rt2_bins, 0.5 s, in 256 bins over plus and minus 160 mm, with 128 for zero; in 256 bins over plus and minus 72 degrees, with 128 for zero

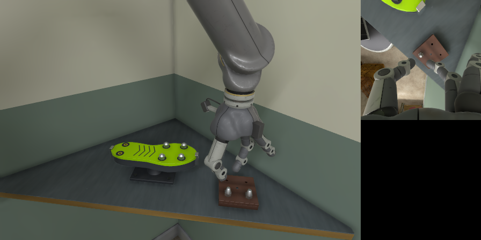R 617 -2 106, 0 0 -100, 100 6 0, 27, tips 0 -26 176, 30 121 160, 0 24 178, -30 124 157. Base. Camera 294 -288 461, 47 75 -47, 84 -54 -1

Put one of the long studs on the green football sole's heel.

0 129 125 103 128 128 152 209 128 128 128 128 127 129 128 128 128 128 128 128 128 128 128
